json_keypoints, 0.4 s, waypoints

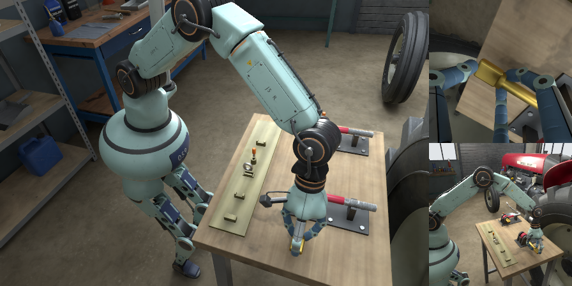R 523 -273 60, 0 -22 -98, 4 98 -22, 35, tips 0 -44 146, 13 9 146, -14 9 146. Base. Camera 520 -659 671, -33 68 -65, 93 37 -9
{"arm": {"points": [522.6, -246.6, 176.8, 521.5, -299.6, 65.7, 523.8, -245.9, 53.7], "thumb": [0.0, -43.8, 146.0], "index": [13.5, 9.2, 145.7], "middle": [-13.6, 9.4, 145.8]}, "base": [0.0, 0.0, 0.000]}

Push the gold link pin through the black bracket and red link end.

{"arm": {"points": [518.2, -230.6, 178.3, 516.7, -275.6, 65.3, 520.1, -236.6, 56.8], "thumb": [0.0, -17.4, 138.0], "index": [-14.6, -9.7, 121.8], "middle": [15.4, -8.6, 122.9]}, "base": [0.1, 0.0, 0.000]}
